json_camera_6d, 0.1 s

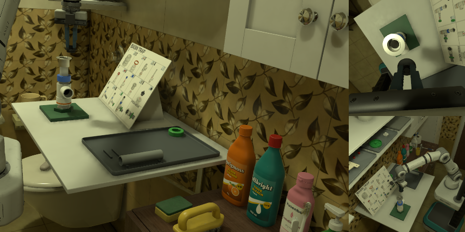R -382 -265 1438, -9 95 31, 98 4 18, 13. Base. Camera 525, 9 -94 -31
{"arm": {"position": [-0.382, -0.265, 1.438], "rotation": [-0.157, -0.321, 0.934, 0.983, 0.035, 0.178], "gripper": 0.013}, "base": [0.000, 0.000, 0.000]}

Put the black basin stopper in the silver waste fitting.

{"arm": {"position": [-0.409, -0.289, 1.463], "rotation": [-0.293, -0.323, 0.900, 0.951, -0.002, 0.309], "gripper": 0.006}, "base": [0.000, 0.000, 0.000]}
